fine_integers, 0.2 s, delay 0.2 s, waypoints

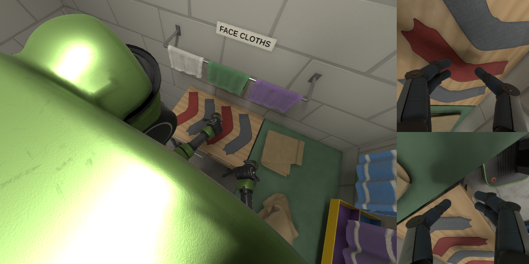R 387 -61 898, 9 3 -100, -97 22 -8, 43, tips 0 -31 146, 12 29 147, -12 29 147. L 486 281 918, 24 8 -97, 76 60 24, 44, tips 0 31 145, 12 -30 147, -12 -30 147. Base. Head 45 66. Camera 74 42 1821, 28 29 -92, 71 -70 0
38663,-6135,89792,-19125,23809,-505,4335,0,-3097,14564,1151,2948,14676,-1152,2948,14676,48574,28075,91785,12962,26426,2701,4372,0,3118,14548,1152,-2965,14676,-1152,-2965,14676,0,0,0,7910,11562

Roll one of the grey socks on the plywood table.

38525,-6279,89789,-19088,23833,-449,4278,0,-3094,14580,1152,2985,14682,-1152,2985,14682,48333,27768,91955,12887,26458,2690,4363,0,3146,14552,1151,-3002,14682,-1151,-3002,14682,1097,3536,-2,7910,11562
